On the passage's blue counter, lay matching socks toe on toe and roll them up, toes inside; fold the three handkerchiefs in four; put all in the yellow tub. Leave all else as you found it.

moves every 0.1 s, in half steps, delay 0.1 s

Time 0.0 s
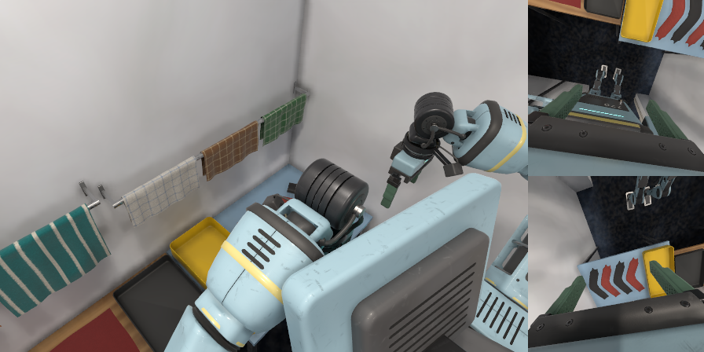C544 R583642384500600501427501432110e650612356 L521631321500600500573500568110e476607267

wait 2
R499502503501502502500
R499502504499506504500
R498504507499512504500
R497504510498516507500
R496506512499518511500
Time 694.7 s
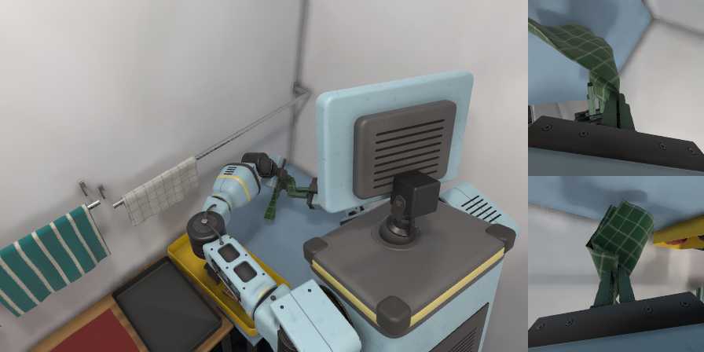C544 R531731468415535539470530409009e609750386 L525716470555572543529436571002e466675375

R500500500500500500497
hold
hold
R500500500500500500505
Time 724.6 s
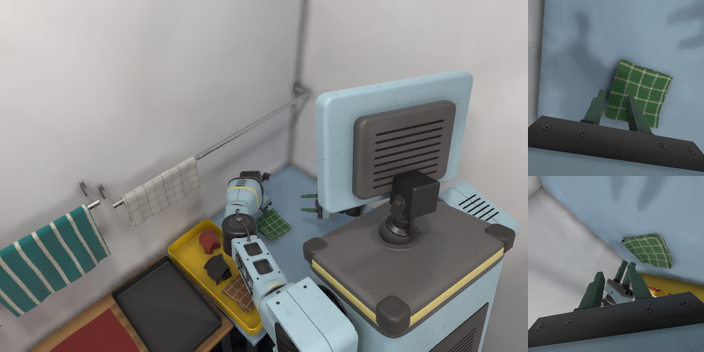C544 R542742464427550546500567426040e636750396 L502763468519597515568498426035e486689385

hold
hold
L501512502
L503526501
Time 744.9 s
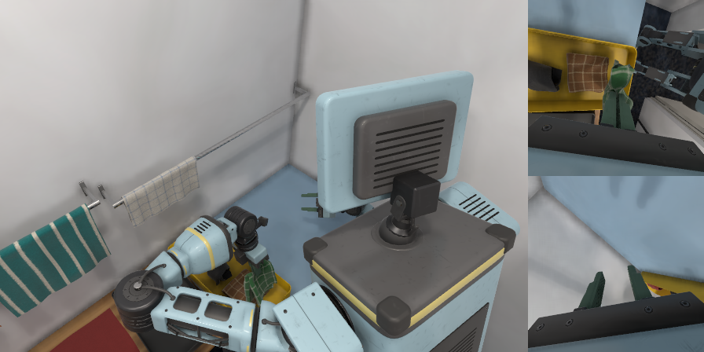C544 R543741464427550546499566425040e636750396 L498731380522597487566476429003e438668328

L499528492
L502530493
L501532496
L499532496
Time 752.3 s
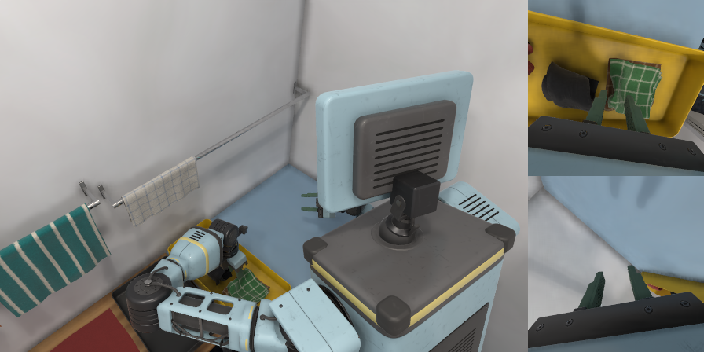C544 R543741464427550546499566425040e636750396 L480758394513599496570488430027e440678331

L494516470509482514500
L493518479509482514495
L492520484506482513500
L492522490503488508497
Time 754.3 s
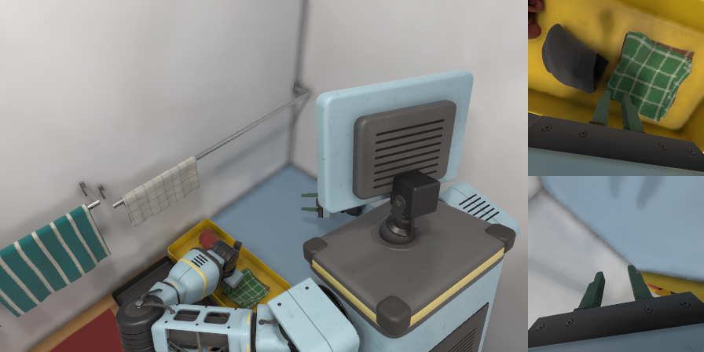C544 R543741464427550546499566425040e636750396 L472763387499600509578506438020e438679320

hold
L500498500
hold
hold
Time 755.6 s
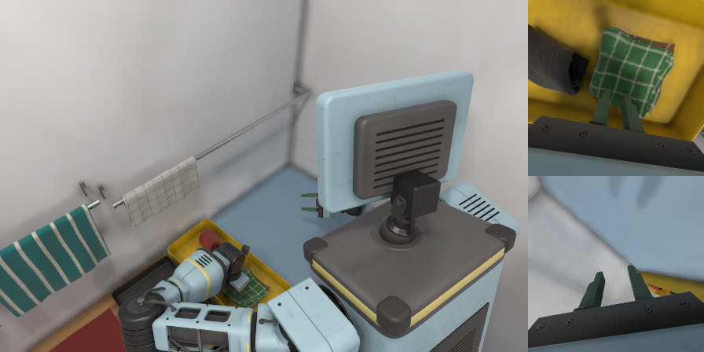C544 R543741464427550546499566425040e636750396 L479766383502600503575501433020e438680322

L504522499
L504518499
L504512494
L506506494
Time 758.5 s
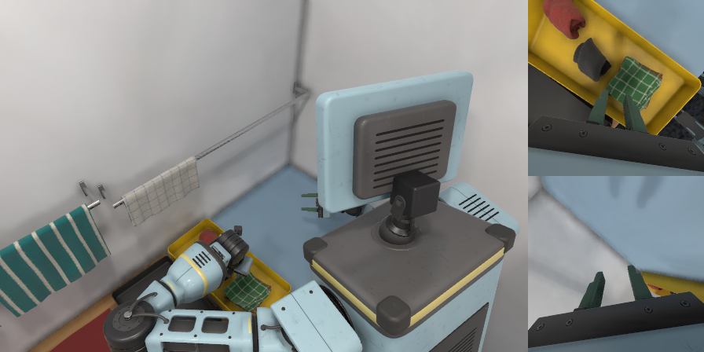C544 R543741464427550546499566425040e636750396 L478740387496597522594511468027e437672313

L486454522508470499500
L486452522510470499500
L488450521510470499500
L488450521510470499503
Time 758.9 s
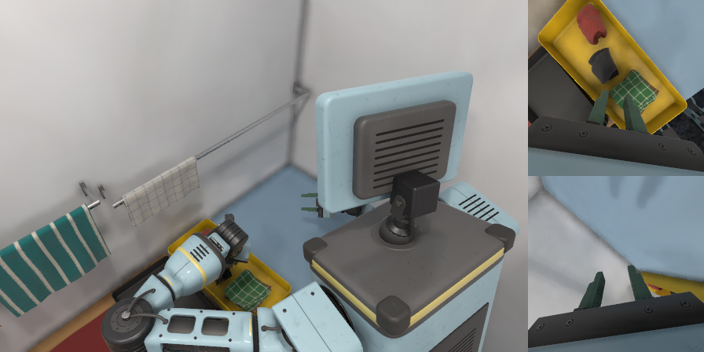C544 R543741464427550546499566425040e636750396 L476730392492596527599511491027e437669314

L487450523508470499500
L486448526508470497500
L486448526509470497500e503476514
L486448526510470499500e503474516
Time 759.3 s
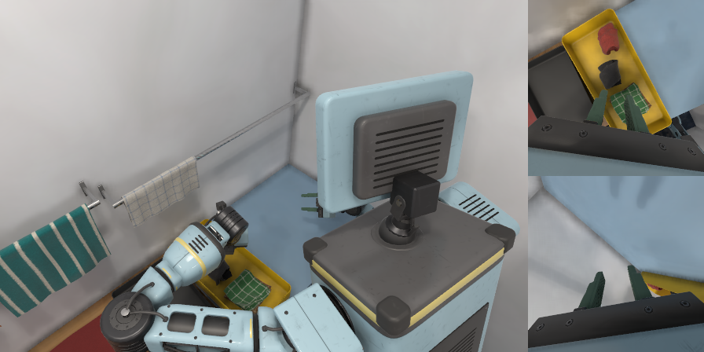C544 R543741464427550546499566425040e636750396 L473719396486594531598509515030e437665316

L486448526508470499500
L486446526508470499500
L486448526510470499500
L486448526510468499503
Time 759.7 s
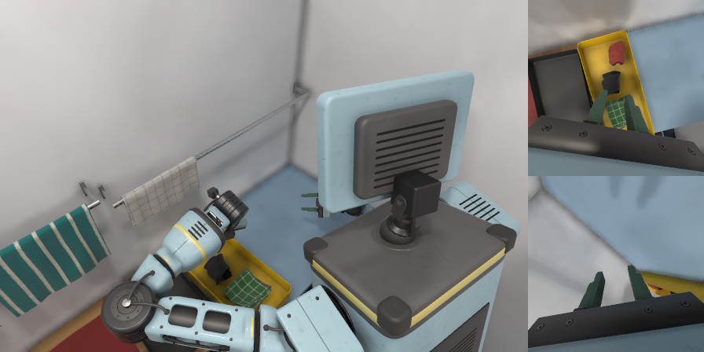C544 R543741464427550546499566425040e636750396 L470709401481592533594507534030e438660320

L486448526508470499500
L484448527509470497500
L484450527512470492500
L483448525515468489500e504478507
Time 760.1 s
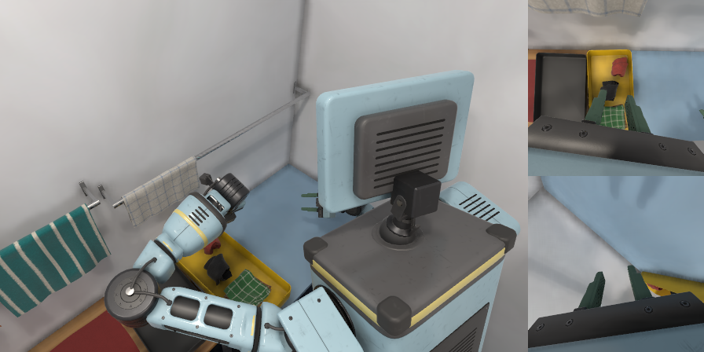C544 R543741464427550546499566425040e636750396 L466696408474590535582502557033e439656325

L484446527516468486500
L482444527518470483500
L482442527518470483500
L480444528516470486500
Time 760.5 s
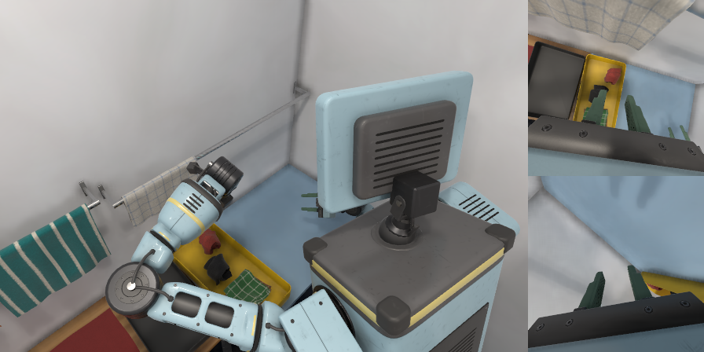C544 R543741464427550546499566425040e636750396 L463684413475589539566486574033e440653326

L482448529516470486500
L482450527518468485500
L483456525518468483500
L483460525516470484500e505486509
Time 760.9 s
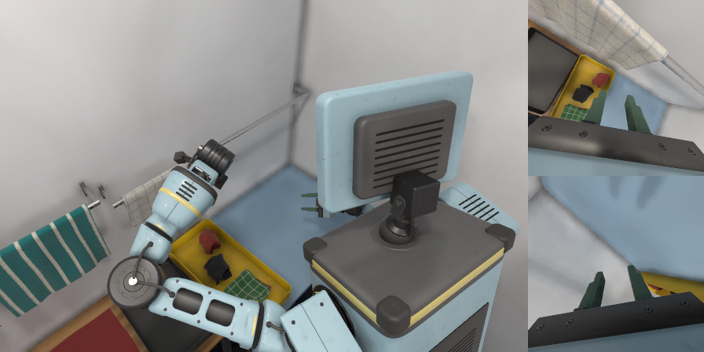C544 R543741464427550546499566425040e636750396 L459673419475586544545470584033e441650329

L485470524516470486500e504488507
L486478522516468486500e504490507
L487484519518468485500
L487488519518470485500
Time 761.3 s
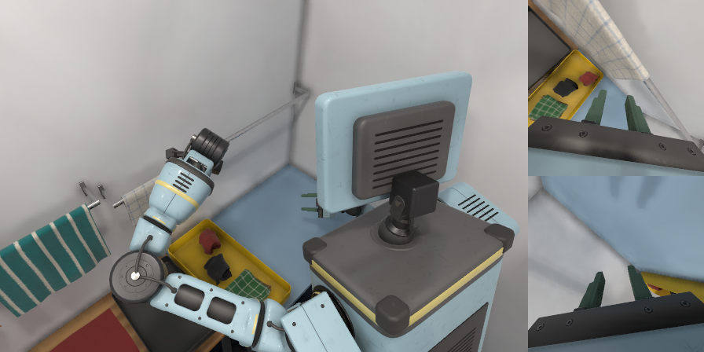C544 R543741464427550546499566425040e636750396 L455666424474584549520455587033e442647331

L487494517516470484500
L489492517516470484500
L489494517516468486500
L491494516518468485500
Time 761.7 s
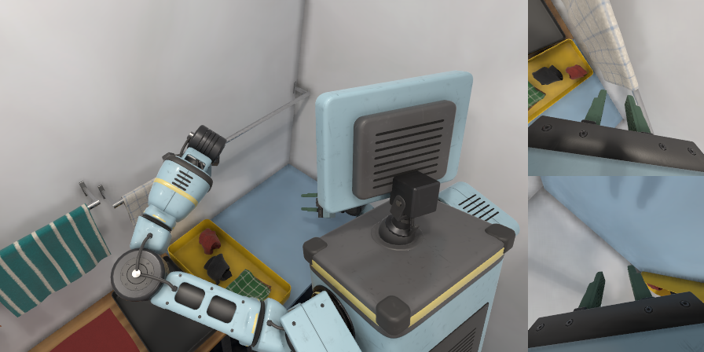C544 R543741464427550546499566425040e636750396 L453664428473580553495444583033e442648332

L491494516518470485500
L490494514516470484500
L492496513516470484500
L492496513516468486500
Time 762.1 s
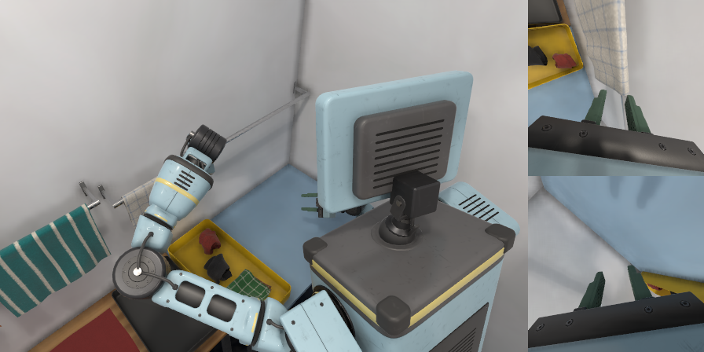C544 R543741464427550546499566425040e636750396 L450663431469577556470436571033e442649334

L493498511518468485500
L492500509516472486500e501500502
L496500506509482490500
hold
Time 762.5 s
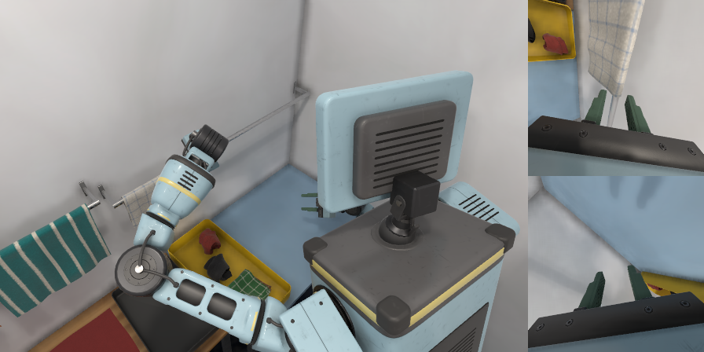C544 R543741464427550546499566425040e636750396 L449662433464574558448433553033e442650335

hold
hold
L492506503494496500500
L487512506485492501500
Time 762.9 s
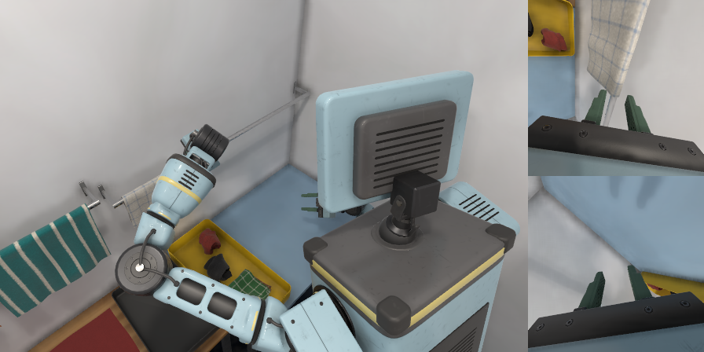C544 R543741464427550546499566425040e636750396 L449662434464573558445433551033e443649335

L487514511483492499500
L487512511483490499500
L488512508481490500500
L490512508483492499500
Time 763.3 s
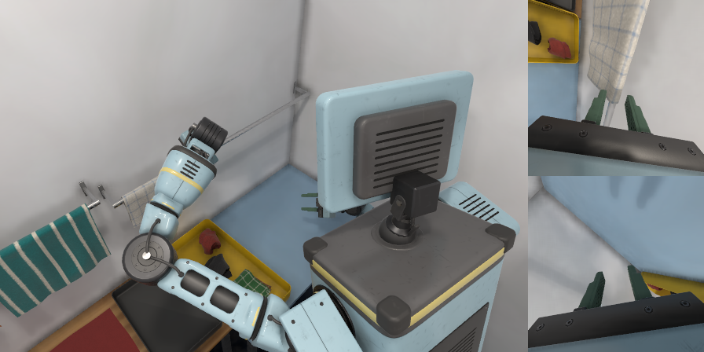C544 R543741464427550546499566425040e636750396 L446665436461579546442439554033e445648341

L492512507489494499500
L491514505
L492514507
L494512506
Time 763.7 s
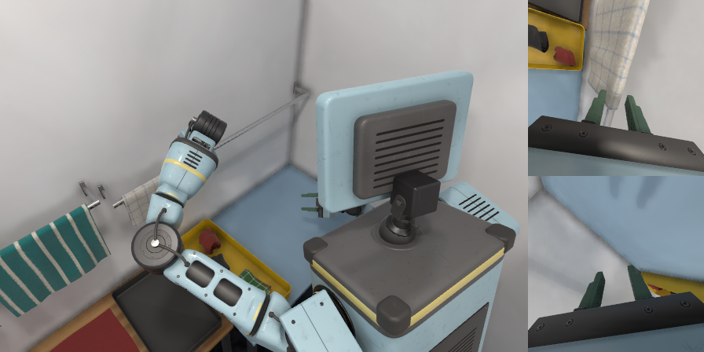C544 R543741464427550546499566425040e636750396 L444667437459583538439445557033e447647346

L496512506
L496512506
L493512504
L495510504
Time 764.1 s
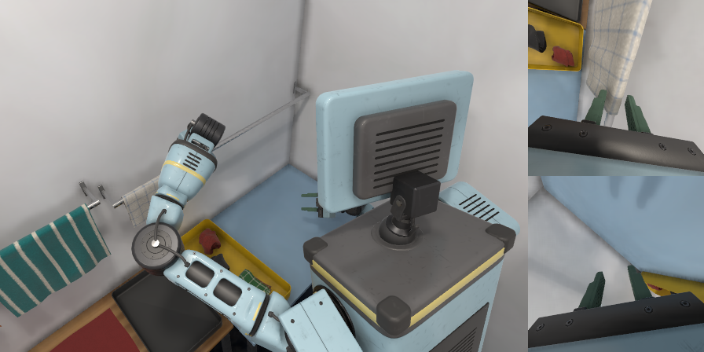C544 R543741464427550546499566425040e636750396 L443670438459583538439444557033e447648347

hold
hold
L500500500
hold
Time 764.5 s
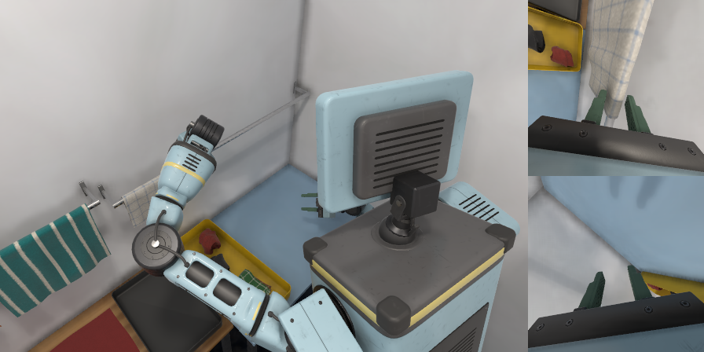C544 R543741464427550546499566425040e636750396 L442672439459583538439444557033e447649347

hold
hold
L500500500500500500497
hold
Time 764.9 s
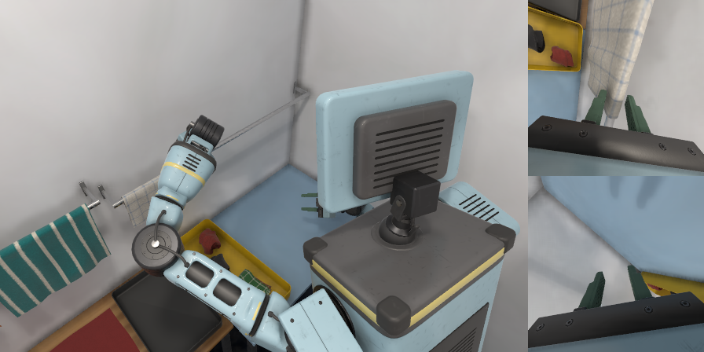C544 R543741464427550546499566425040e636750396 L442672439459583538439444557033e447649347

L500500500500500500497
L500502500
L501502502500500500497
hold
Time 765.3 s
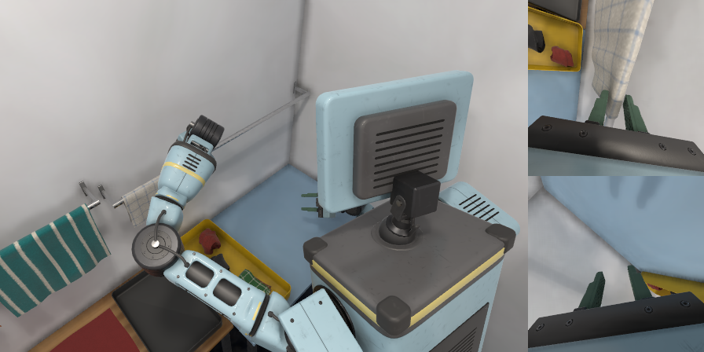C544 R543741464427550546499566425040e636750396 L442672439459583538439444557027e447649347

L500500500
L500500500500500500497
hold
L500500500500500500497
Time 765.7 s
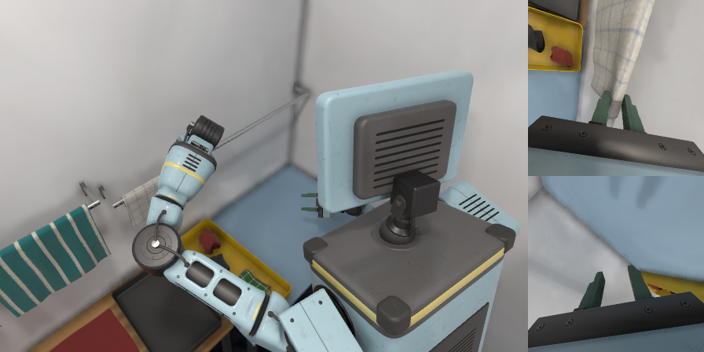C544 R543741464427550546499566425040e636750396 L442672439459583538439444557021e447649347

hold
L498498501500500500497
hold
hold
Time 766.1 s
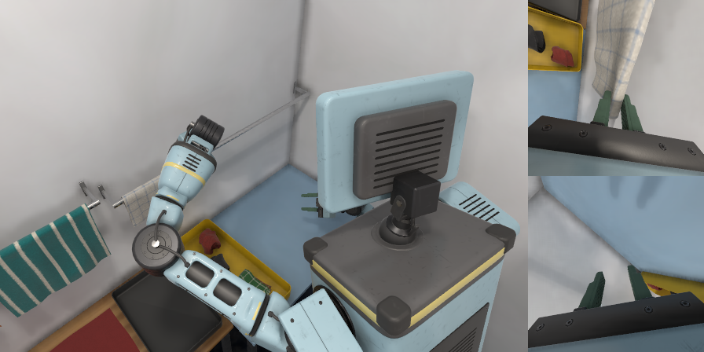C544 R543741464427550546499566425040e636750396 L442672439459583538439445557018e447649347

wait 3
L498498501
L500496500
L501494497
L501492497
L501492497
L503492497
L503492497
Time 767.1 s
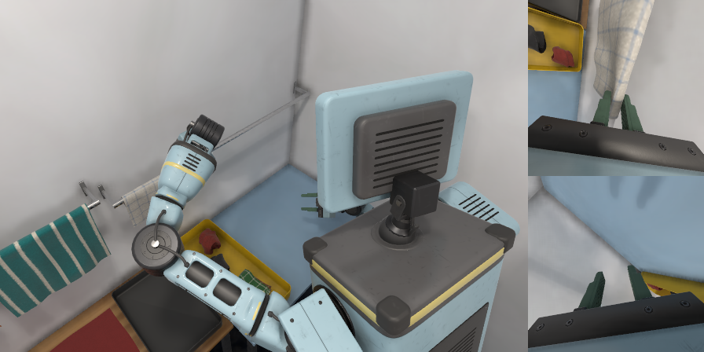C544 R543741464427550546499566425040e636750396 L442671438459583537439445557018e447649347

L502492499
L502494499
L502492499
L501492497
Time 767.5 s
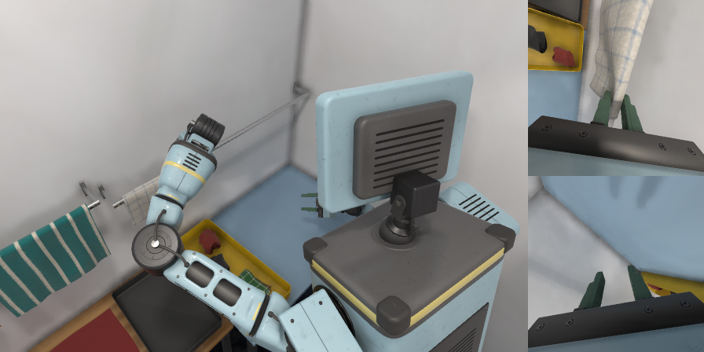C544 R543741464427550546499566425040e636750396 L443670438459583537439445557018e447649347

L503492497
L501492497
L502494499e501492496
L500498500502500499497e500490494
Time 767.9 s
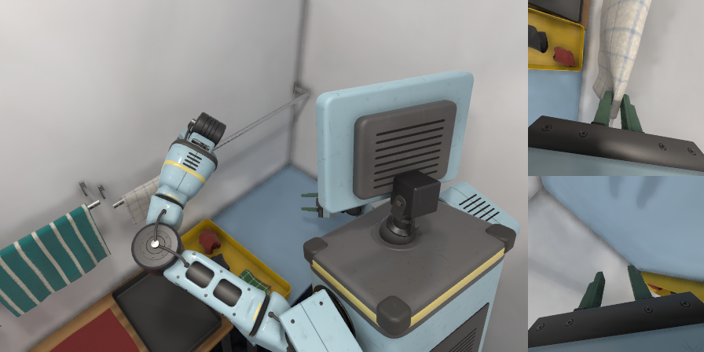C544 R543741464427550546499566425040e636750396 L443669437459583538439445557017e447648346

L502500499e499498498
L502496499501500502497
L502500499
L501496497500500500497
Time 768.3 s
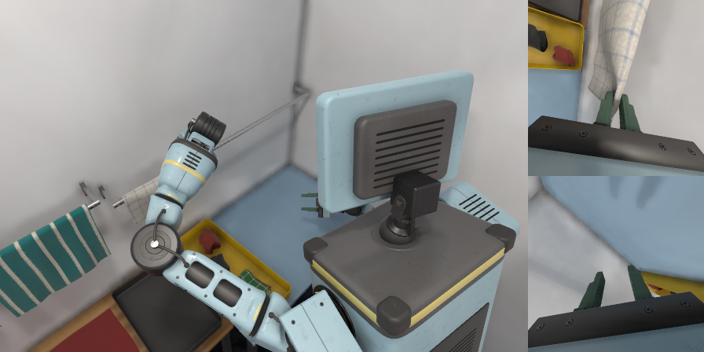C544 R543741464427550546499566425040e636750396 L444668437459583538439444557013e447647346

L503496497
L503494497
hold
L502496499
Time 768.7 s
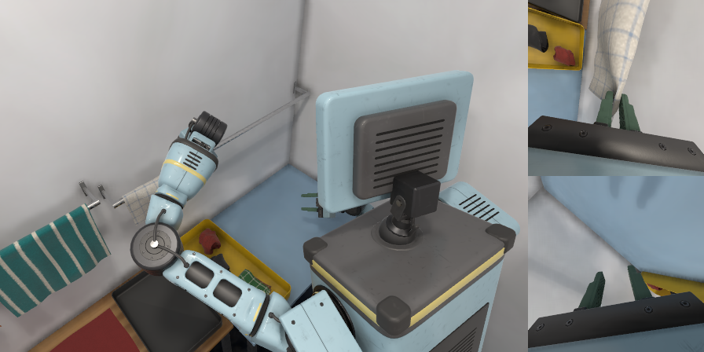C544 R543741464427550546499566425040e636750396 L444667437459583538439444557012e447647346

L502496499
L503494497
L503494497
hold
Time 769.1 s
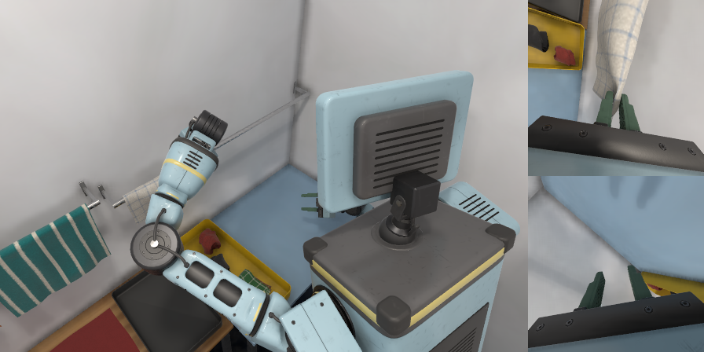C544 R543741464427550546499566425040e636750396 L445666436459583538439444557012e447646346

hold
hold
hold
hold
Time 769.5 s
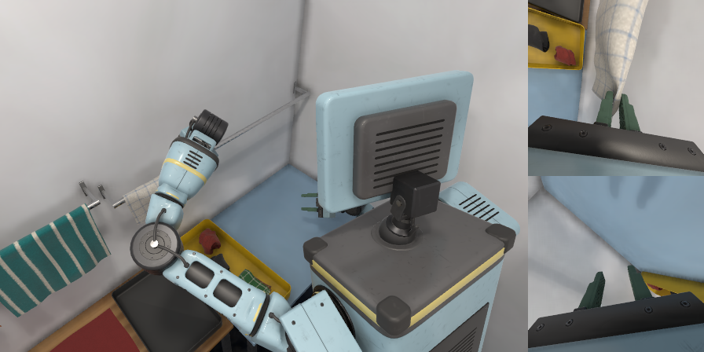C544 R543741464427550546499566425040e636750396 L445666436459583538439444557012e447646345

hold
hold
hold
hold
